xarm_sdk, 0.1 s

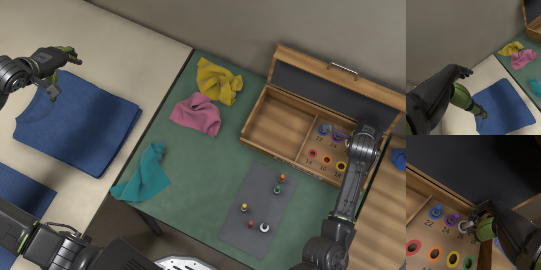R 725 -291 923, 1 2 -100, 100 -8 0, 16, tips 15 31 124, 24 63 125, 6 62 125, -10 41 66, -21 39 59. L 421 450 1225, 0 0 -100, -100 -1 0, 96, tips 15 12 123, 21 -106 124, 4 -106 125, -13 -107 122, -28 -104 102. Base. Camera 84 -174 2371, 29 19 -94, 45 -89 -4
right.set_servo_cartesian([725.2, -291.3, 923.0, 179.7, -0.9, 85.4])
right.set_gripper_position(146)
right.move_thumb(14.6, 30.9, 124.3)
right.move_index(23.7, 62.6, 125.2)
right.move_middle(6.1, 62.3, 125.2)
right.move_ring(-9.9, 40.5, 65.7)
right.move_little(-21.4, 39.3, 59.3)
left.set_servo_cartesian([420.8, 449.9, 1225.4, 179.9, -0.2, -89.5])
left.set_gripper_position(850)
left.move_thumb(15.0, 12.0, 123.1)
left.move_index(21.1, -105.6, 124.2)
left.move_middle(4.0, -106.2, 125.3)
left.move_ring(-12.6, -106.9, 121.5)
left.move_little(-28.2, -104.4, 102.2)
base.move(0.0, 0.0, 0.0)

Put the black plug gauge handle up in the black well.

right.set_servo_cartesian([724.1, -291.3, 943.3, 179.7, -0.9, 85.4])
right.set_gripper_position(145)
right.move_thumb(14.5, 30.3, 124.6)
right.move_index(23.6, 62.1, 125.2)
right.move_ring(-9.7, 40.3, 65.0)
right.move_little(-20.8, 39.3, 58.9)
left.set_servo_cartesian([420.8, 449.7, 1225.4, 179.9, -0.2, -89.5])
